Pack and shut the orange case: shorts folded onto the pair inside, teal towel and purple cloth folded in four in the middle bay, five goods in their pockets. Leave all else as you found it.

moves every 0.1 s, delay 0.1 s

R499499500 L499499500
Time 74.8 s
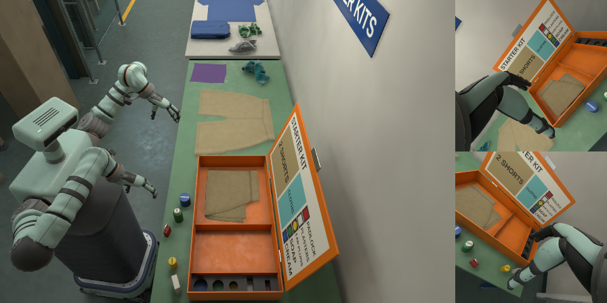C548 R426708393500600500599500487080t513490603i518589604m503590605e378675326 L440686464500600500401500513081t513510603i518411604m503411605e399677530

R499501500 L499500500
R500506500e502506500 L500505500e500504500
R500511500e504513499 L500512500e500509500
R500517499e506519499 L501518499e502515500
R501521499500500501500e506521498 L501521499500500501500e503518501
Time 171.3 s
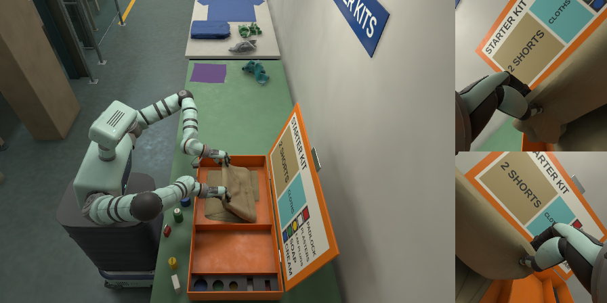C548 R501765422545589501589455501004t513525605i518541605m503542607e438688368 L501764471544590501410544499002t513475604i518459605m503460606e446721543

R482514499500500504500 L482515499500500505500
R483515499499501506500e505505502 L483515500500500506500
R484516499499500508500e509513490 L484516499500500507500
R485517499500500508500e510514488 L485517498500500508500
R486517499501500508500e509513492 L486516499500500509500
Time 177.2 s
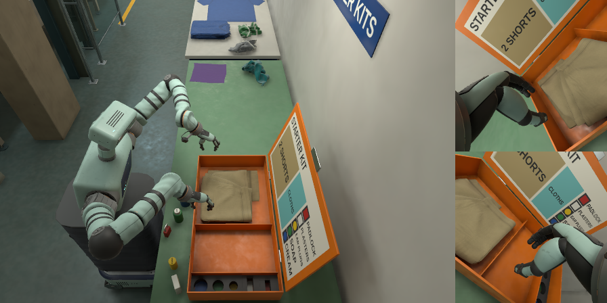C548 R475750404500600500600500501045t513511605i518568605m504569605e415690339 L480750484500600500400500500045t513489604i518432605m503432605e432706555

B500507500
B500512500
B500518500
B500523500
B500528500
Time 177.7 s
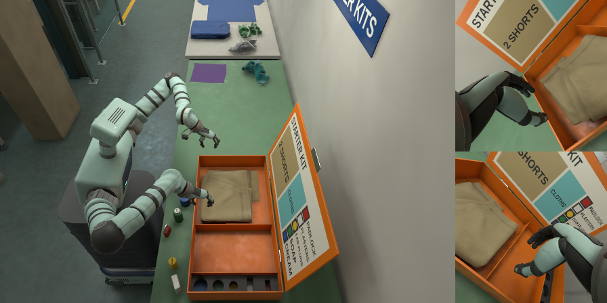C548 R475750410500600501600500501045t513511605i518568605m504569605e416690344 L480750490500600500400500500045t513489604i518432605m503432605e431706560

R499498501 B500533500
B499537500
B499541500
B500545500
B500549500
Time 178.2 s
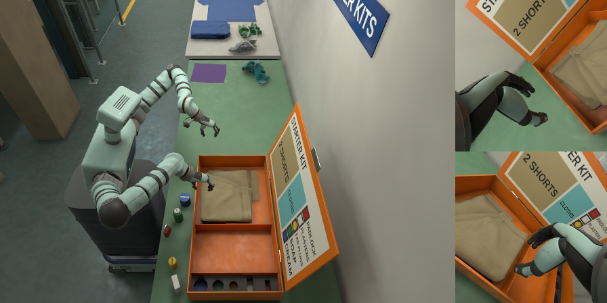C548 R475750430500600501600500501045t513511605i518568605m504569605e415690363 L479750510500600500400500500045t513489604i518432605m503432605e431706579

B500553500
B500557500
B499560500
B499563500
B500565500
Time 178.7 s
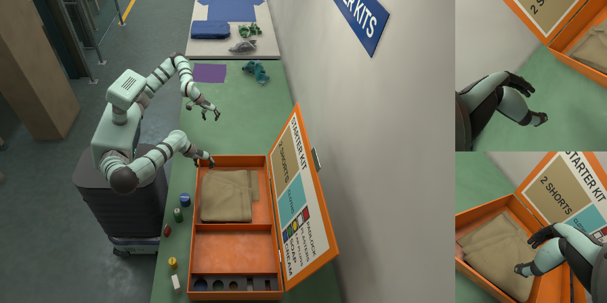C548 R475750461500600500600500501045t513511605i518568605m504569605e415690393 L479750541500600500400500500045t513489604i518432605m503432605e431706609

B500567499
B499569500
B499571500
B500572500
B500572500
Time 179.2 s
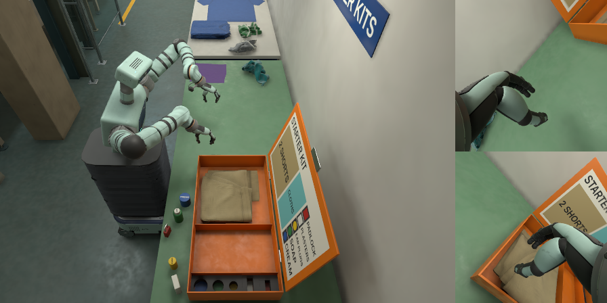C548 R474750500500600500600500501045t513511605i518568605m504569605e414690431 L478750580500600500400500500045t513489604i518432605m503432605e430706647

B499572500
B499573500
B500572500
B500571500
B499570500
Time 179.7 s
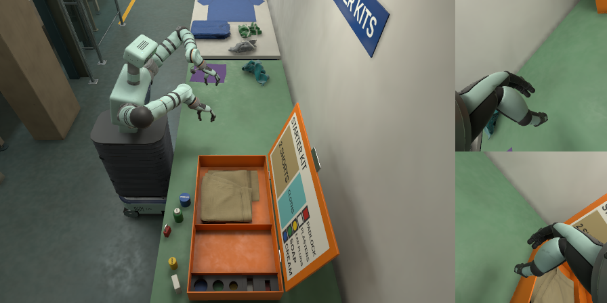C548 R473750540500600500600500501045t513511605i518568605m504569605e413690472 L478750621500600500400500500045t513489604i518432605m503432605e430706688

B499569500
B500567499
B500565499
B500563500
B500560500
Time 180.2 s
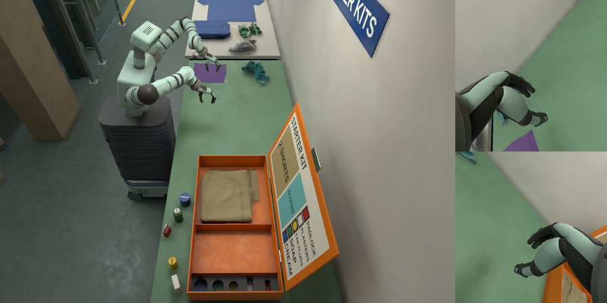C548 R473750578500600500600500501045t513511605i518568605m504569605e413690510 L477750658500600500400500500045t513489604i518432605m503432605e430706726

B499556500
B499553500
B500549500
B500545500
B500541500
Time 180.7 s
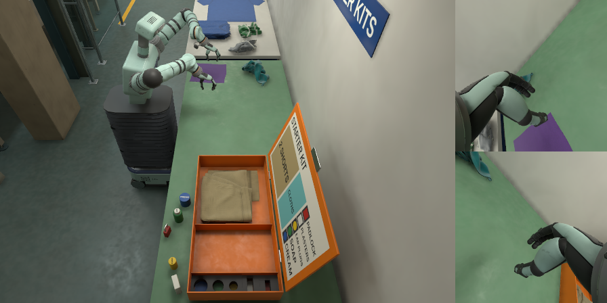C548 R472750608500600500600500501045t513511605i518568605m504569605e412690541 L477750688501600500400501500045t513489604i518432605m503432605e429706757

B500537500
B499532500
B499527500
B500522500
B500517500
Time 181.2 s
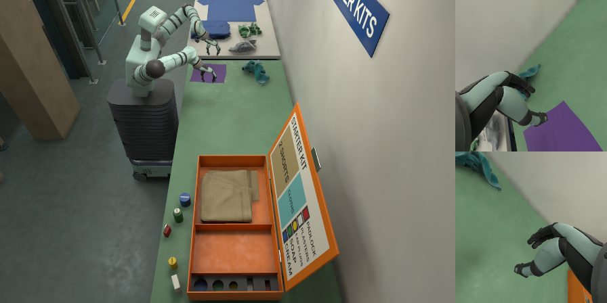C548 R472750625500600500600500501045t513511605i518568605m504569605e412690560 L477750706500600500400500500045t513489604i518432605m503432605e429706776

B500512500
B500507500
hold
hold
R507501507500498500500t500498499i500501500m500501500 L506499507t500501500i500499500m500499500
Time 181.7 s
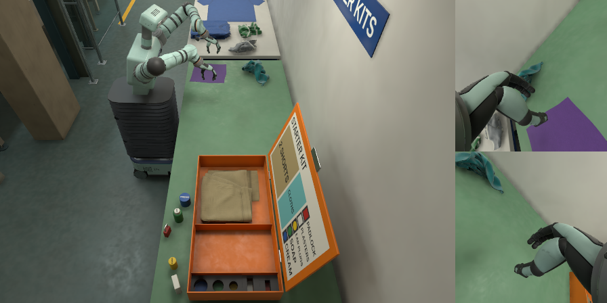C548 R472750631500600500600500501045t513511605i518568605m504569605e412690566 L477750711500600500400500500045t513489604i518432605m503432605e429706782

R516503517500495500500t500492499i500507500m500507500 L513501517500499501500t500507500i500493500m500494500
R522505523500494500500 L518503525500498502500t500508500m500493500
R524505525500494500500t500494500 L520503527i500494500
R525505526500493499500 L521503528500498501500
R526506526500492499500 L522503528500498501500
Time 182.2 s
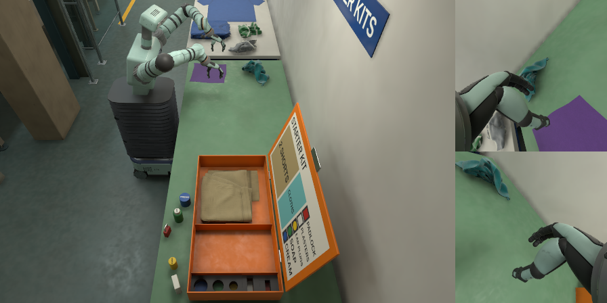C548 R483753641499600500599501510059t513504604i518575605m504575605e421690574 L485752722498600500400498498059t513496604i518425605m503425605e426710786

R527506528501492499500 L523503529500498501500
R529507529501492499500 L524503531500498501500
R530507530500491499500 L525503532500498501500
R530507530500491499500 L524503531500498501500
R529506528501492499500 L523503530500498501500
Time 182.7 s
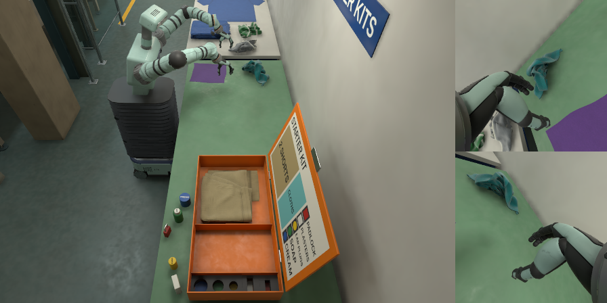C548 R499757658500600499597501526059t513503604i518575605m504575605e436694589 L499754739495600499400495494060t513497604i518425605m503425605e424715790

R527506527501492499500 L523503528501498501500
R525505525501492499500 L521502526501499501500
R524505523501493499500 L519501524500499501500
R521504521500494499500 L517502522
R518503517500495499500 L514502518501498500500
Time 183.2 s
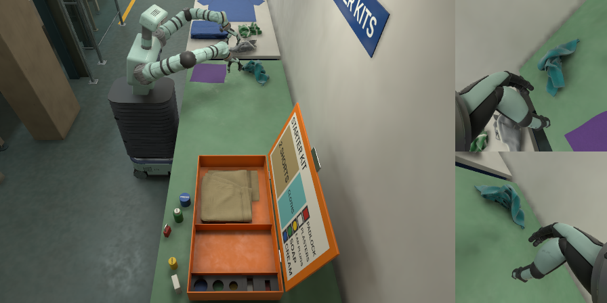C548 R514761672499600500592501540059t513503604i518575605m504575605e446703604 L512756755491600499401491492060t513497604i518425605m503425605e427719790

R510501509 L507500510
R502500502501499499500 L501498502
hold
hold
hold
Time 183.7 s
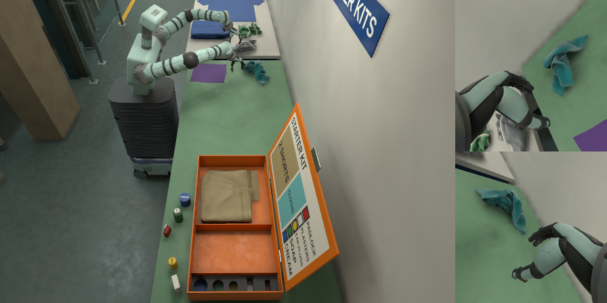C548 R518762676500600500590500543059t513503604i518575605m504575605e449707610 L515757759492600500401492490060t513497604i518425605m503425605e428720789

hold
R499498499 L508509498500504499500t500494500i500505500m500505500
L517520496499508497500
L521527495499510496500t500494500m500505500
L522532495500511496500t500495500i500505500m500505500
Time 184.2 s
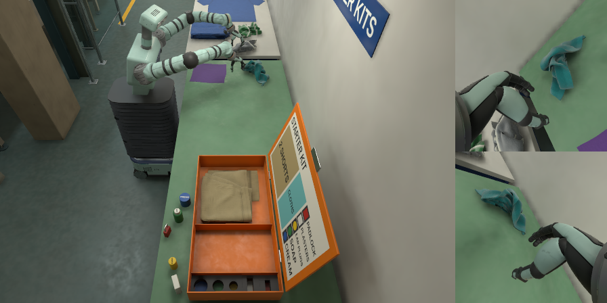C548 R518762676500600500590500543059t513503604i518575605m504575605e449707610 L520763758494600499400494498051t513493604i518429605m503429605e430723787

L521535495500511495500i500502500m500501500
L519537495499511495500t501482498i500511499m500506499e514524488
L516538495500510497500t500498500i500502500m500501500
L513537495500509499500t501483497i500512498m500508499
L510534496500507499500t499507500i500497500m500499500
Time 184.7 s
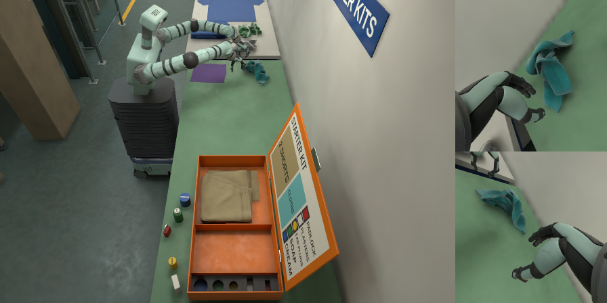C548 R518762676500600500590500543059t513503604i518575605m504575605e449707610 L532784756499600500402499518034t513482604i518436605m503434605e437736782

L507529497500505499500m500499500
L502516498500503499500
Lt500505501
hold
hold
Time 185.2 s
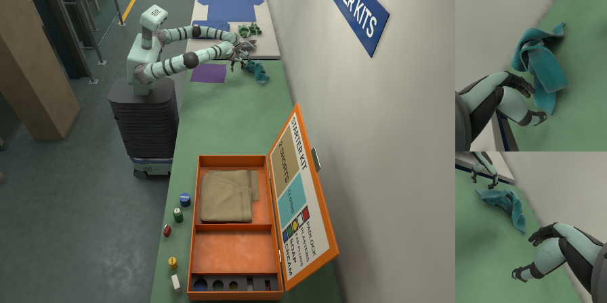C548 R518762676500600500590500543059t513503604i518575605m504575605e449707610 L535795756500600499403500525041t512487604i518434605m503433605e440744778

hold
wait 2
L499497498
hold
L498497499
hold
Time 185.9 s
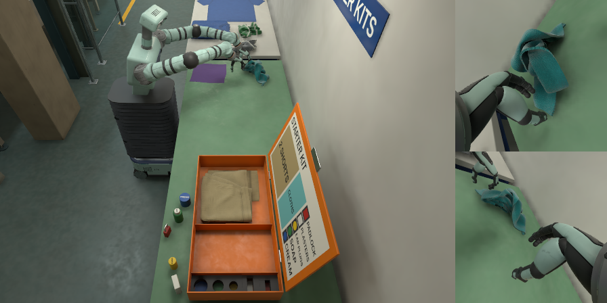C548 R518762676500600500590500543059t513503604i518575605m504575605e449707610 L535795755500600499403500525042t513488605i518434605m503433605e441744777

hold
L501503498500501499500
L504509497500502498500
L505511497500502498500
L504509498500502498500
L502504499
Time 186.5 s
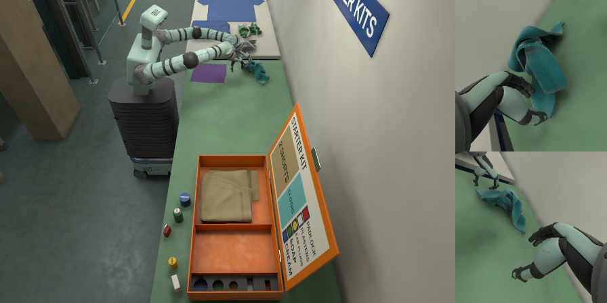C548 R518762676500600500590500543059t513503604i518575605m504575605e449707610 L537799755502600499404502527042t513488605i518434605m503433605e442747775

hold
L498498498
hold
hold
hold
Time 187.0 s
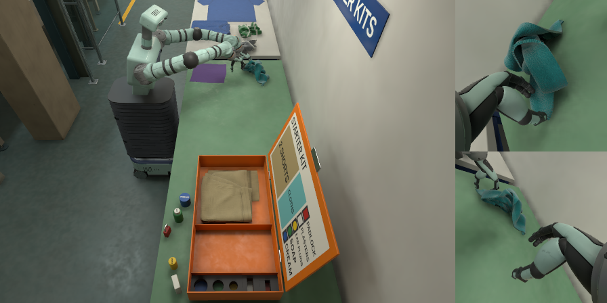C548 R518762676500600500590500543059t513503604i518575605m504575605e449707610 L538800755503600499404503528042t513488605i518434605m503433605e442748774

L498499499
L498501499
L498502499
L498502499
L498501499
hold
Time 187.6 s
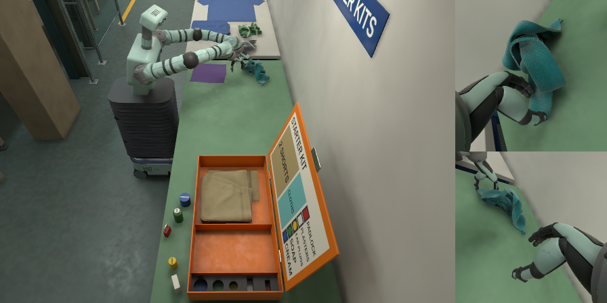C548 R518762676500600500590500543059t513503604i518575605m504575605e449707610 L538802754503600499404503528042t513488605i518434605m503433605e442749774

hold
L498499500
L498500500
Li500500501
L498499499
L498500499
hold
